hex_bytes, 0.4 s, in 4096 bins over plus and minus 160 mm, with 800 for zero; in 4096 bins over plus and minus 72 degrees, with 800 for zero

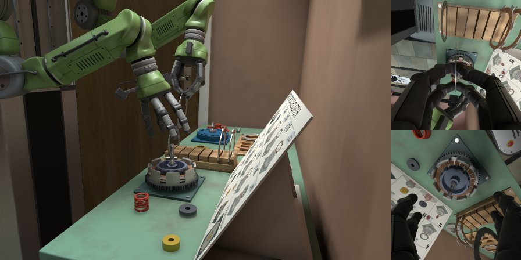R -68 161 681, 33 94 -1, -49 18 85, 125, tips 18 -71 147, 18 70 147, -18 71 147, -18 -71 147. L -27 78 800, -14 96 -26, 97 9 -21, 0, tips 18 5 146, 18 -6 146, -18 -6 145, -18 5 145. Base. Camera 306, 1 23 97, 100 -2 0

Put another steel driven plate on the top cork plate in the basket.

6B38776C78F265D7C101B80080080080080080080080080080080080069C9888118636F76B4FF3800800800800800800800800800800800800800800800
